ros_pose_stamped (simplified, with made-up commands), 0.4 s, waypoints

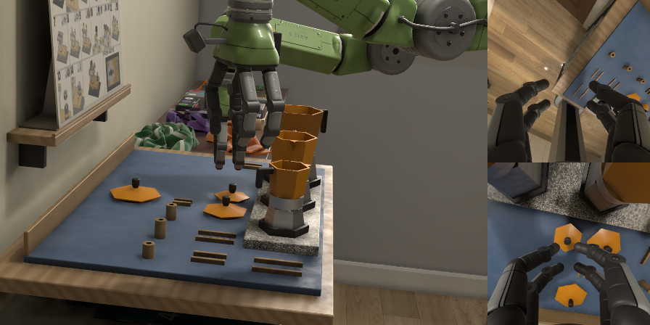R 497 -37 922, -1 -1 -100, -22 98 -1, 21, tips 18 -21 146, 18 16 145, -18 16 145, -18 -16 145. L 438 400 1085, 0 0 -100, 57 -82 0, 61, tips 18 38 146, 18 -38 147, -18 -38 147, -18 38 147. Base. Camera 343 1446 1329, 8 -96 -26, -99 -10 8
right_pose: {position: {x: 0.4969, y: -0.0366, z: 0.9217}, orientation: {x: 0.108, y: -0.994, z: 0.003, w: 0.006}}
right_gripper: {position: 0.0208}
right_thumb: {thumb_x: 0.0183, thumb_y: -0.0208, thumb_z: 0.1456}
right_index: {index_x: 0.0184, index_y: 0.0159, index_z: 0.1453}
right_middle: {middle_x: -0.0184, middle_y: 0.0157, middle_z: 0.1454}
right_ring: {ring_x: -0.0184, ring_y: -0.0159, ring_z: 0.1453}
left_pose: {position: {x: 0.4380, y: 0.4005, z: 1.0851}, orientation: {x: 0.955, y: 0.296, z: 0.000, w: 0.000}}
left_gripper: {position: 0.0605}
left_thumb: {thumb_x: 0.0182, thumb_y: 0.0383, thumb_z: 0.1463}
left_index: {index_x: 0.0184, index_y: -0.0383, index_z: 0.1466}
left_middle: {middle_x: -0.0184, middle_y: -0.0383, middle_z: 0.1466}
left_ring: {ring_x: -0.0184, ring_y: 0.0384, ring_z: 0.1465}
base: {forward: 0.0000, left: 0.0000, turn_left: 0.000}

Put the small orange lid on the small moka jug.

right_pose: {position: {x: 0.5002, y: -0.0369, z: 0.8961}, orientation: {x: 0.121, y: -0.993, z: 0.000, w: 0.002}}
right_gripper: {position: 0.0259}
right_thumb: {thumb_x: 0.0183, thumb_y: -0.0212, thumb_z: 0.1469}
right_index: {index_x: 0.0184, index_y: 0.0209, index_z: 0.1467}
right_middle: {middle_x: -0.0184, middle_y: 0.0209, middle_z: 0.1466}
right_ring: {ring_x: -0.0184, ring_y: -0.0208, ring_z: 0.1466}
left_pose: {position: {x: 0.4378, y: 0.4006, z: 1.0851}, orientation: {x: 0.955, y: 0.296, z: 0.000, w: 0.000}}
left_thumb: {thumb_x: 0.0181, thumb_y: 0.0381, thumb_z: 0.1462}
left_index: {index_x: 0.0184, index_y: -0.0389, index_z: 0.1466}
left_middle: {middle_x: -0.0184, middle_y: -0.0387, middle_z: 0.1463}
left_ring: {ring_x: -0.0184, ring_y: 0.0381, ring_z: 0.1465}
base: {forward: 0.0000, left: -0.0001, turn_left: 0.000}
